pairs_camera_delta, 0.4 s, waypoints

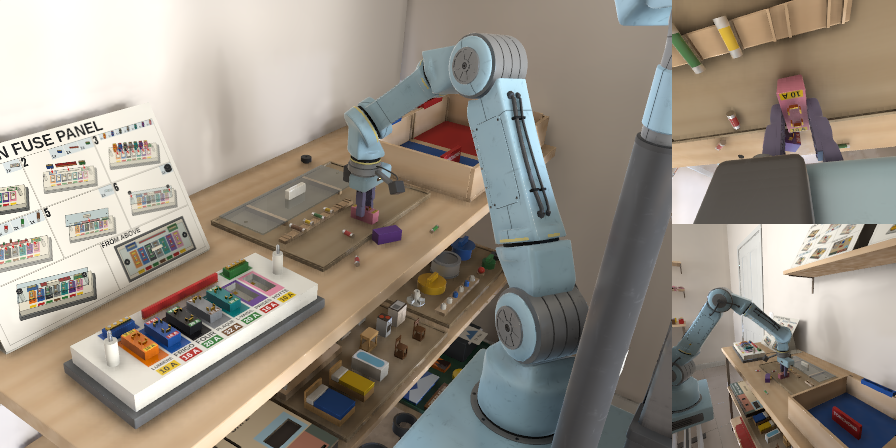R 55 -30 1436, -5 89 46, 57 -35 74, 23. Base. Camera 677, 5 -88 -47

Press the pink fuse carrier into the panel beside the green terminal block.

position x=-26 y=-18 z=-64 rotation rx=+0.1 ry=+0.2 rz=+0.2 grip=-23 | base forward=+0 left=+0 turn_left=+0.0
